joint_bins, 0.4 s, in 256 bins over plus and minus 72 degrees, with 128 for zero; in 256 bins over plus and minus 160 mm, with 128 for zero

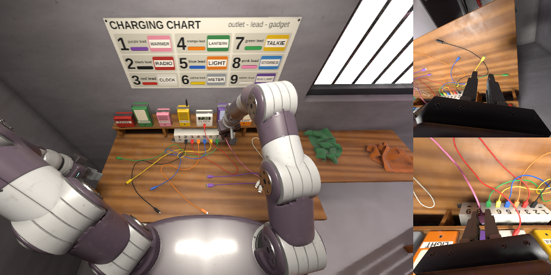R joints -11 44 4 96 4 20 -7, 551 -91 955, 26 7 -96, -25 97 0, 16. L joints 56 19 8 120 30 38 -109, 301 420 1028, 24 -20 -95, 48 87 -6, 23. Torso joints 751. Base. Head 0 52. Camera 17 1 1620, 61 0 -79, 0 -100 0

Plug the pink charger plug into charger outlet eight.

126 140 132 120 102 121 175 0 128 128 128 128 128 128 128 62 128 128 128 128 128 128
